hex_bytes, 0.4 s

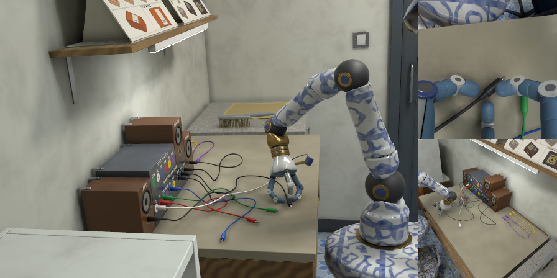R 199 680 1410, 6 84 -54, -82 -26 -51, 24, tips 0 -20 132, 17 10 132, -17 10 132. Base. Camera 687, -3 30 95, 100 8 0

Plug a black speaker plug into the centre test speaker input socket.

800800800800800800E8580084B7F97C37DA7FA84D7CE7FC800800800
